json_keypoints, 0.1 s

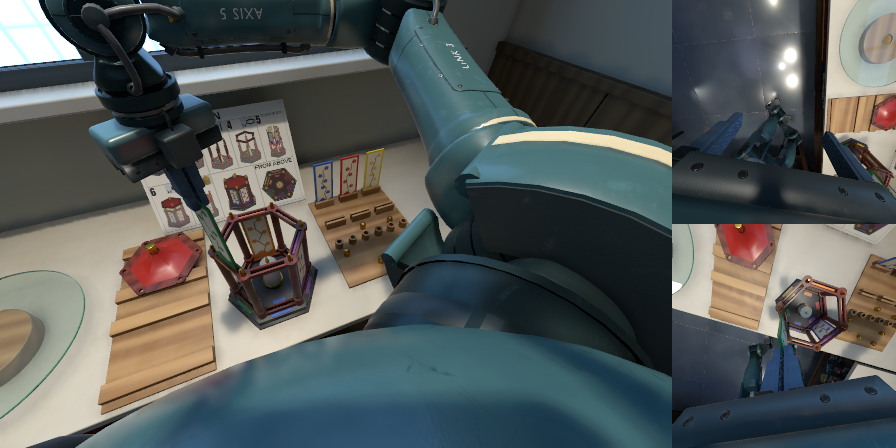R 408 -141 1122, 1 0 -100, 5 -100 0, 3. L 299 332 1200, -1 0 -100, 70 -71 0, 110. Base. Head -49 48. Camera 81 -60 1373, 44 -51 -74, -76 -66 0
{"right": {"points": [407.4, -141.3, 1241.9, 407.6, -129.6, 1121.9, 408.7, -152.3, 1121.9]}, "left": {"points": [300.2, 332.3, 1319.6, 345.0, 285.6, 1199.5, 253.8, 378.3, 1199.8]}, "base": [0.0, 0.0, 0.000], "head": [-0.856, 0.832]}

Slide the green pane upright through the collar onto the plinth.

{"right": {"points": [407.5, -141.3, 1229.9, 407.7, -131.0, 1109.9, 408.6, -150.9, 1109.9]}, "base": [-0.1, 0.1, 0.000], "head": [-0.855, 0.832]}
